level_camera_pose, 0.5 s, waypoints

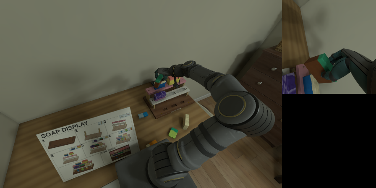R 114 473 561, -10 92 37, -83 -28 47, 20, tips 12 19 104, 20 51 105, 5 52 105. Base. Camera 734, 0 74 67, 100 0 0
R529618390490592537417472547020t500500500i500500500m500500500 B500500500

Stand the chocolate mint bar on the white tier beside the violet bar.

R549628398507592538444472578005t501521494i499490497m500491496
